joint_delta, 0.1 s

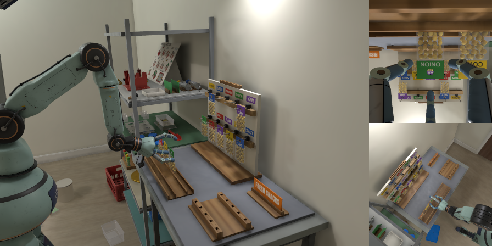R joints -6 48 126 8 -67 -61, 588 38 119, 93 -2 -37, 20 86 47, 89, tips 0 -49 147, 43 25 147, -51 30 147. Torso joints 312. Base. Camera 224 -1073 636, 35 88 -31, 93 -38 -4

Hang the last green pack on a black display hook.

R502528483495489502499t500500500i500500500m500500500
